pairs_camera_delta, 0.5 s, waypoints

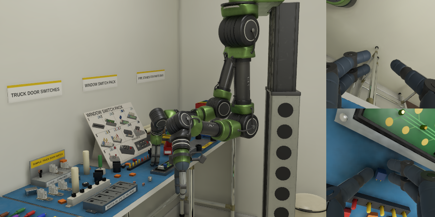R -42 262 1755, -7 100 7, 10 8 -99, 21, tips 0 -19 146, 12 18 147, -12 18 147. L 63 285 1216, 1 99 16, 5 16 -99, 29, tips 0 24 145, 12 -23 146, -12 -23 146. Base. Camera 545, -1 -99 -16

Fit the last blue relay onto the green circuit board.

R: position x=+0 y=+5 z=+1 grip=-6 thumb thumb_x=+0 thumb_y=+6 thumb_z=+0 index index_x=+0 index_y=-5 index_z=+0 middle middle_x=+0 middle_y=-5 middle_z=+0 | L: position x=+0 y=+0 z=+0 thumb thumb_x=+0 thumb_y=+0 thumb_z=+0 index index_x=+0 index_y=+0 index_z=+0 middle middle_x=+0 middle_y=+0 middle_z=+0
